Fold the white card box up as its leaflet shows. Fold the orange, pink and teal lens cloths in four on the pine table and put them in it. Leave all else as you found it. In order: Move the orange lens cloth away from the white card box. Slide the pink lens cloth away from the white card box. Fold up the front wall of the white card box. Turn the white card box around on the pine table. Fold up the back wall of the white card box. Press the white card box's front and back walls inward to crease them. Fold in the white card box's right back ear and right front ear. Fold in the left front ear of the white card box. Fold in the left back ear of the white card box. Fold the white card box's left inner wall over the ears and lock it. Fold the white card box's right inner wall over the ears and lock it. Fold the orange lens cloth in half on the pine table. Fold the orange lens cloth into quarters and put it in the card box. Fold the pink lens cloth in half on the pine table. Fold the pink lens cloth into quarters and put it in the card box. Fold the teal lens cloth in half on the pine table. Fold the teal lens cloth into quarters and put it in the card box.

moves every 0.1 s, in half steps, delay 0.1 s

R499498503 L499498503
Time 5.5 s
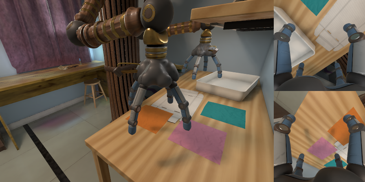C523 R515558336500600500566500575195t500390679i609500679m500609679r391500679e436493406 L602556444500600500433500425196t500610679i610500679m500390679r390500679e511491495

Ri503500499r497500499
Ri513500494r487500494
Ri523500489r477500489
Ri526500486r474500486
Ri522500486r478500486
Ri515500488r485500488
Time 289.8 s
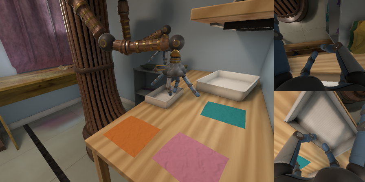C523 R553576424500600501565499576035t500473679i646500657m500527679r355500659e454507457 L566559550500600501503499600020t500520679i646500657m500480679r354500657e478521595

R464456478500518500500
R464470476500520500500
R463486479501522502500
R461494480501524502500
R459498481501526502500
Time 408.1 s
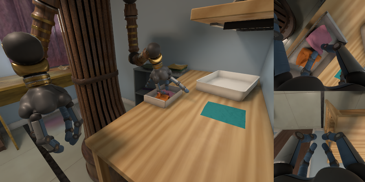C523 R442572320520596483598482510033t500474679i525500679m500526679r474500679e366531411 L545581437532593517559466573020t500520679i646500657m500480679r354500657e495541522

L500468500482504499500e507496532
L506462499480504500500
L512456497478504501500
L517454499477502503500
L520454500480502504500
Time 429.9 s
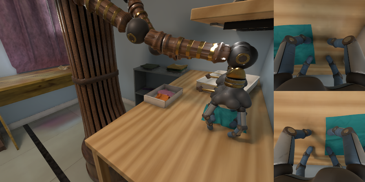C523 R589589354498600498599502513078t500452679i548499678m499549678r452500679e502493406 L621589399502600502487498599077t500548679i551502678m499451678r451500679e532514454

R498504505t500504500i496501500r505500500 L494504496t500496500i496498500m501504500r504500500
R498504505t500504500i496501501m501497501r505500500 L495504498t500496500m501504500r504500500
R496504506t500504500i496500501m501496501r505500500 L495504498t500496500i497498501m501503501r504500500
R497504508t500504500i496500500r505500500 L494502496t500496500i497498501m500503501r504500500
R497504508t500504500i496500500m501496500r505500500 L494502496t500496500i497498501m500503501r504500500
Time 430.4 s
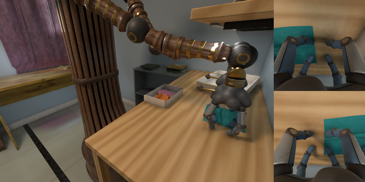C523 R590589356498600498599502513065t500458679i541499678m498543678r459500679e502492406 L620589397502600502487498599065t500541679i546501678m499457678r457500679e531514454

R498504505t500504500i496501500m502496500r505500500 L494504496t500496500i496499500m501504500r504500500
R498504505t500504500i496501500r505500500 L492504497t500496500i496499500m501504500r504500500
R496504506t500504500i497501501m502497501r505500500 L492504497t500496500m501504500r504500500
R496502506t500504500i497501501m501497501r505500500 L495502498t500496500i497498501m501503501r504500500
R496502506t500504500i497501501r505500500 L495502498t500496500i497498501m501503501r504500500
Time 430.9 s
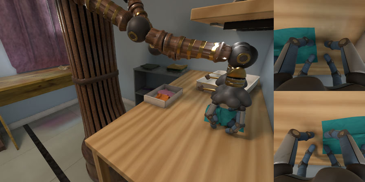C523 R591589357498600498599503513053t500465679i535499678m499537678r466500679e503492406 L619589396502600502487498599053t500535679i540502678m499463678r463500679e531514454

R497504508t500504501i496501501m501497501r505500500 L494502496t500496500i497498501m501503501r504500500
R499504507t500504501i496501501m501497501r505500500 L494504496t500496500i496499500m501504500r504500500
R498502505t500505500i496501501m501497501r505500500 L494504496t500496500i496499500m501504500r504500500
R496502506t500506500i496501501m501497501r505500500 L494502496t500496500i496499500m501504500r505500500
R496504506t500506500i496501501m501496501r505500500 L494502496t500496500i497499501m501503501r505500500
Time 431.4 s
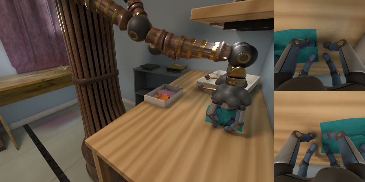C523 R591589358497600498599503513040t500472679i528499679m499531678r473500679e503491406 L618589395502600502487498599040t500529679i534501678m499469678r469500679e531514453

R498504505t500506500i496501501m501496501r506500500 L494502496t500496500i497499501m501503501r505500500
R498504505t500506500i496501501m501496501r506500500 L494502496t500496500i497499501m501503501r505500500
R497504508t500506499i495501500m501496500r506500499 L494502496t500496500i496499500m501504500r505500500
R496504506t500506499i496501500m501496500r506500499 L494502496t500496500i496499500m501504500r505500500
R498502505t500506500i496501501m501496501r506500500 L494502496t500496500i496499500m501504500r505500500
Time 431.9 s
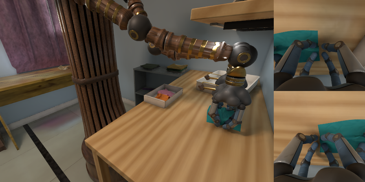C523 R592589359497600498599503513022t500481679i519500678m499523678r482500679e504490406 L618589394502600502487498599027t500522679i528501678m500476678r476500679e530514453

R498502505i497500501m501497501 L494502496t500496500i497499501m500503501r505500500
R498502505t500505500i497500501m501497501r505500500 L494502496t500496500i497499501m500503501r505500500
Rt500506500i496500501m501496501r506500500 Lt500496500i497499501m500503501r505500500
Ri496501501m501496501 Lt500496501i496499501m501504501r506500500
Rt500506499i495501500m501496500r506500499 Lt500496500i496499500m501504500r506500499
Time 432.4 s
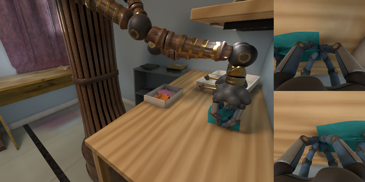C523 R593589359497600497599503513009t500488680i513500679m499517679r488500680e504489405 L617589393502600502487498599015t500516679i522501679m499482679r483500679e530514453

Rt500507499i494500500m501495500r508500501 Lt500495500i495499500m501505500r506500500
Rt500507499i494500500m501494500r508500501 Lt500494500i495499500m501505500r506500500
Rt500509499i492500501m500493499r509500499 Lt500495500r505500500
Ri489500499m500492499 Lt500494499i495499500m500505500r506500499
Ri492500498m501490499 Lt500493499i495500500m499506500r508501501
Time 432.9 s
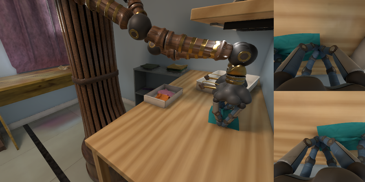C523 R593588360497600497599503513007t500489684i509500683m498515682r490501684e504489406 L617589393503600502487498599004t500511680i517500679m501487679r489499680e530513453

Ri495500497m502488499 Lt500492499i494500499r508501500
Rt500512495i491500496m503488496r510499496 Lt500492499i493500499m499508500r509501498
Rt500518492i482502492m503485490r518501492 Lt500491498i492500499m499510499r508501497
Rt500523489i475502487m503479484r526501487 Lm499511498
Rt500525488i472501485m503475483r528501485 Li489498499m499506497
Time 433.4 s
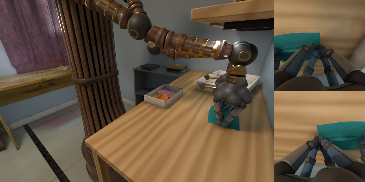C523 R593588360498600497599502513004t500489684i509500684m497513683r491500683e504489405 L617588393503600502487498599000t500510684i514503682m501491683r489500684e530513453

Lt500488494i489497494m499510495r512500494
Rm503474484 L497512503t500483492i483497489m499518491r521500490
Lt500479489i477497484m500526486r528501485
Lt500479489i476497485m499527486r529501485
Li476497485
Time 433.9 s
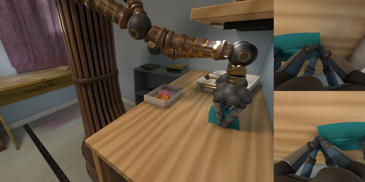C523 R593588359498600498599503513004t500490684i509500683m497513682r491500683e504489405 L617588393503600502487499599000t500509683i513503681m501491683r490499684e530513453

Lm499526485
hold
hold
R492504501499498498500 L497502503499498498500
R492498501500498496500 L497496503495496498500
R492490501501496491500 L495488504492496497500
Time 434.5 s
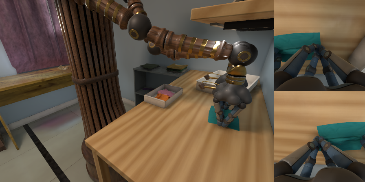C523 R593588360499600497599501514004t500490684i509500683m497513682r491501683e503492408 L617588393503600501486499599000t500509683i513503681m502493682r490500684e529515453

R492484501500496489500 L496482506492496497500
R491482504495498489500 L495480504491496493500
R493482503493498490500 L494484502492498491500
R493488503492500491500 L494488502493500490500
R496488500493500490500 L496488502493500490500
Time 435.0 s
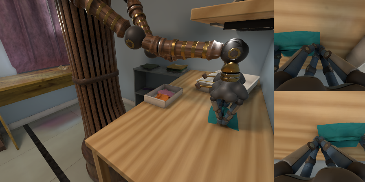C523 R592584360508599494598493517004t500490684i509500683m497513682r491501683e496502419 L617584394509599493484508598000t500509683i513504681m502494682r490500684e523520458

R496492502493500490500 L496490502493500490500
R494492501493500490500 L496494502493500490500
R494494502494500492500 L496496502494500492500
R496496500495500493500 L494496502495500493500
R496500502496500495500
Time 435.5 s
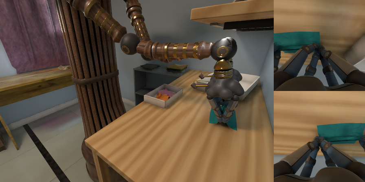C523 R592582360517598488597485517004t500490684i509500683m497513682r491501683e491509424 L617583394517598488485515598000t500509683i513504681m502494682r490500684e518524463

R496500500 L498500501499500498500
hold
hold
R498498501
hold
R498498501
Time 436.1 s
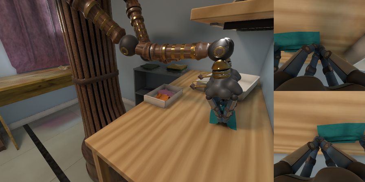C523 R592583360518597487597484517004t500490684i509500683m497513682r491501683e490509424 L617583394518597487485516598000t500509683i513504681m502494682r490500684e518525463

hold
R498498501
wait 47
R498496501498500496500 L496496500498500496500
R496494502495500493500 L496494500495500493500
R494492502494500492500 L496490502494500492500
R494490502493500490500 L494488502493500490500
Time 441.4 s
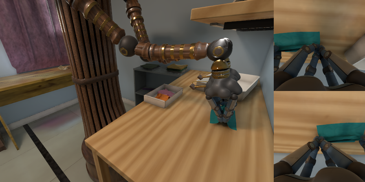C523 R592582360521597485597482518004t500490684i509500683m497513682r491501683e487512426 L617582394521596485485519597000t500509683i513504681m502494682r490500684e516526466

R494488501493500488500 L493488503493500488500
R494486501491500489500 L494484502491500489500
R494482502490500487500 L494482502491500489500
R493482503492500486500 L493480503492502486500
R488480503493500488500 L486480504492502486500t500478489
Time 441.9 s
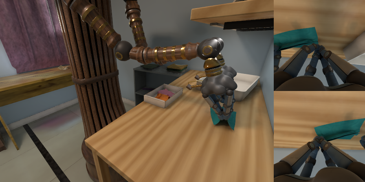C523 R592578361531592478594473520004t500490684i509500683m497513682r491501683e479519431 L616578394531592477488527595000t500509683i513504681m503495682r490499683e511531474

R482476503491502489500e469522518 L485478505491502489500t500496496i495496497m497500497r504501495
R476476504491502489500e464524518 L480476504491502489500t500497495
R474476505493502488500 L478476505493502490500t500497496
R476478504493502490500 L478478505494502492500t500496496i492498497m498503496r507501495
R477482503495500493500 L480480504495500493500t500494497i490498496m498507496r511501495
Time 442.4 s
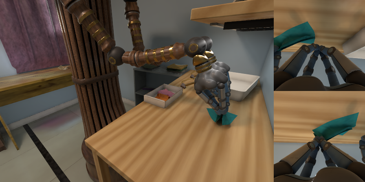C523 R587572361541586470591464521004t500490684i509500683m497513682r491501683e467526435 L612572396540587470493535593000t500510681i514502681m502491681r487499682e505536483

R486490502498500496500 L488488503496500495500t500494497r510501495
Lt500494497r510501495
Lt500495497i492498496m499506497r509502495
hold
hold
